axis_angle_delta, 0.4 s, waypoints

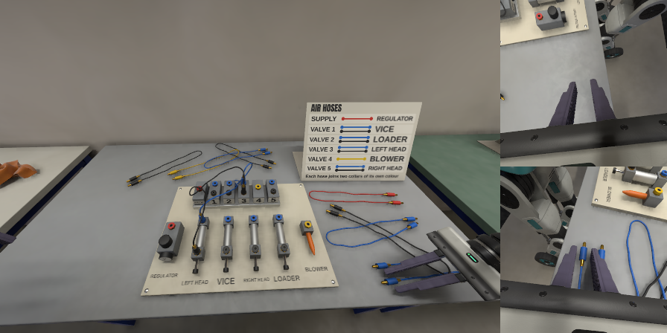R 253 -370 18, -8 70 -71, 99 11 0, 27. L 273 463 198, -2 -34 -94, -100 0 2, 27. Base. Head -1 44. Camera 152 -1 515, 72 -1 -69, -1 -100 0

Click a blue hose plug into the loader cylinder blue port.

right position: 0.0 0.0 -0.3; rotation: -0.71 -0.64 -0.29 0.1; gripper: 0.0
left position: 0.0 0.0 0.0; rotation: 0.59 -0.70 -0.40 0.7
